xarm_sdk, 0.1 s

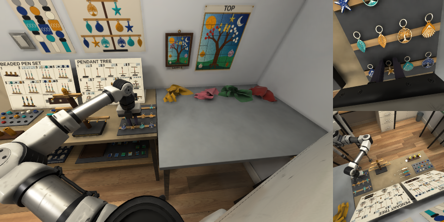R 712 -56 21, 0 0 -100, -35 -94 0, 24. Base. Camera 246 -37 483, 68 -33 -66, -44 -90 0
arm.set_servo_cartesian([711.7, -55.6, 20.8, 179.8, 0.1, -20.6])
arm.set_gripper_position(187)
base.move(0.0, 0.0, 0.0)

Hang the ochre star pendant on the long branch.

arm.set_servo_cartesian([712.1, -55.3, 19.8, 179.8, 0.1, -20.6])
arm.set_gripper_position(2)
base.move(0.1, 0.1, 0.0)
